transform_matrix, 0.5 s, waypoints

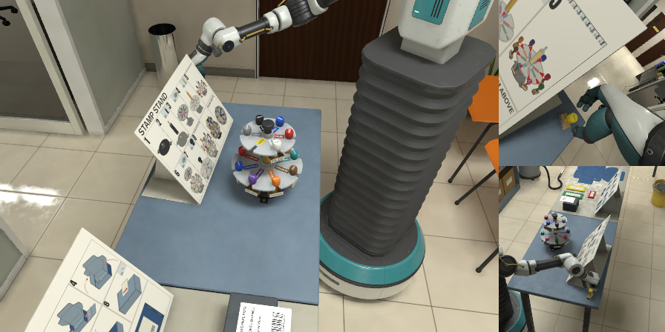R 429 -638 103, 0 1 -100, 89 -46 -1, 35, tips 15 22 124, 24 72 125, 6 72 125, -10 40 66, -21 39 59. Base. Camera 1106 388 888, -48 -52 -71, -72 69 -1
matrix: 0.455 0.890 -0.005 0.429 0.890 -0.455 0.007 -0.638 0.004 -0.007 -1.000 0.103; gripper: 0.035; thumb: 0.015 0.022 0.124; index: 0.024 0.072 0.125; middle: 0.006 0.072 0.125; ring: -0.010 0.040 0.066; little: -0.021 0.039 0.059
base: 0.000 0.000 0.000

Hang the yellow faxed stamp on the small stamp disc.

matrix: 0.420 0.908 0.002 0.431 0.908 -0.420 0.001 -0.640 0.002 0.001 -1.000 0.075; little: -0.021 0.039 0.060
